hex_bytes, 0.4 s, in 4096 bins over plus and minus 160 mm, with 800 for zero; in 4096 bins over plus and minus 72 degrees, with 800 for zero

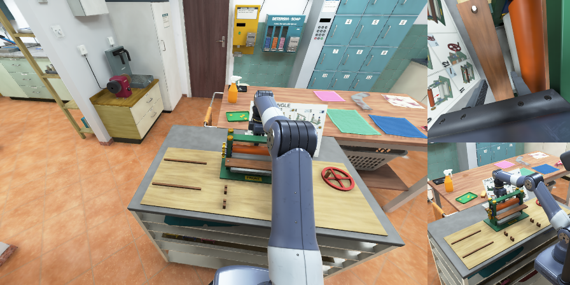R 206 536 606, -2 99 -14, -13 -14 -98, 54. Base. Camera 662, 0 66 75, 100 0 0

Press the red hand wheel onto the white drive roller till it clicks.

80586A4B28218047DC9D7800800800
